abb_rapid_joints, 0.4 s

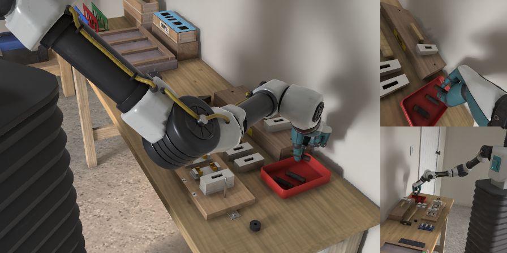R joints 6 46 72 48 -45 -3, 442 -573 870, 1 1 -100, 98 -19 1, 2, tips 15 34 124, 16 57 125, 6 45 62, -10 42 56, -22 42 51. Torso joints 462. Base. Camera -444 -652 1504, 77 32 -55, 40 -92 1
MoveAbsJ [5.5,45.6,72.0,47.7,-45.3,-2.5], vmax, fine, tool0;
g_MoveTo 2.5;
Set_thumb [15.1,33.8,123.8];
Set_index [15.9,57.3,125.3];
Set_middle [6.4,45.3,62.3];
Set_ring [-10.4,42.1,56.0];
Set_little [-22.0,42.1,50.7];
Set_torso [461.9];
Set_base [0.0,0.0,0.0];

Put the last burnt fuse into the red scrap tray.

MoveAbsJ [7.9,44.7,68.1,45.5,-44.8,-1.8], vmax, fine, tool0;
g_MoveTo 0.0;
Set_thumb [16.4,46.8,119.7];
Set_index [17.7,44.7,120.3];
Set_middle [6.3,45.2,62.2];
Set_ring [-10.0,41.7,56.5];
Set_little [-21.5,42.1,50.5];
